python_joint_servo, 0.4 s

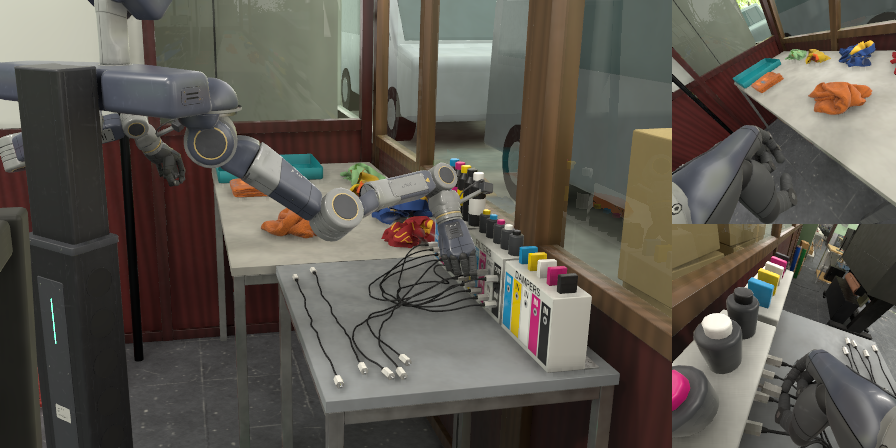R joints 48 60 -43 43 3 -98 128, 493 -608 88, 26 -17 -95, -81 -57 -12, 0, tips 16 38 106, 19 53 108, 6 45 62, -10 44 56, -22 42 51. L joints 79 69 -88 123 44 -75 72, 451 267 195, 11 -23 -97, -91 -42 0, 7, tips 18 -31 106, 18 -63 108, 7 -44 74, -10 -40 66, -21 -40 59. Torso joints 607. Base. Camera -1057 -1282 692, 80 54 -28, 56 -83 0
right.servo_j([0.835, 1.042, -0.754, 0.742, 0.050, -1.718, 2.230])
right.gripper.move(0.000)
right.move_thumb(0.016, 0.038, 0.106)
right.move_index(0.019, 0.053, 0.108)
right.move_middle(0.006, 0.045, 0.062)
right.move_ring(-0.010, 0.044, 0.056)
right.move_little(-0.022, 0.042, 0.051)
left.servo_j([1.382, 1.209, -1.540, 2.152, 0.768, -1.317, 1.261])
left.gripper.move(0.007)
left.move_thumb(0.018, -0.031, 0.106)
left.move_index(0.018, -0.063, 0.108)
left.move_middle(0.007, -0.044, 0.074)
left.move_ring(-0.010, -0.040, 0.066)
left.move_little(-0.021, -0.040, 0.059)
torso.move(0.607)
base.move(0.000, 0.000, 0.000)

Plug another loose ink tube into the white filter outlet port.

right.servo_j([0.833, 1.046, -0.750, 0.741, 0.041, -1.691, 2.249])
right.gripper.move(0.001)
right.move_thumb(0.021, 0.063, 0.087)
right.move_index(0.025, 0.029, 0.088)
right.move_ring(-0.010, 0.044, 0.055)
left.servo_j([1.377, 1.209, -1.540, 2.148, 0.767, -1.318, 1.262])
left.move_index(0.018, -0.064, 0.108)
left.move_middle(0.007, -0.044, 0.073)
